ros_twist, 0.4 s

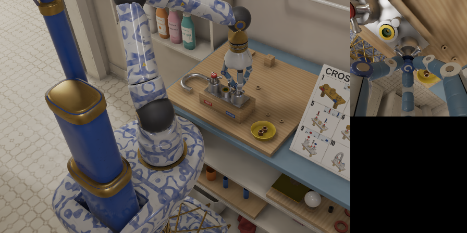R 387 -65 900, 0 0 -100, 23 -97 0, 16, tips 0 -17 145, 13 8 146, -14 7 146. Base. Camera -485 -652 1799, 49 52 -70, 65 -76 -10

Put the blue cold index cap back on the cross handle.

twist: {linear: {x: 0.003, y: 0.003, z: -0.008}, angular: {x: 0.00, y: 0.00, z: -0.15}}
gripper: {position: 0.001}
thumb: {thumb_x: 0.000, thumb_y: 0.000, thumb_z: 0.000}
index: {index_x: 0.000, index_y: 0.000, index_z: 0.000}
middle: {middle_x: 0.000, middle_y: 0.000, middle_z: 0.000}
cmd_vel: {linear: {x: 0.000, y: 0.000}, angular: {z: 0.000}}
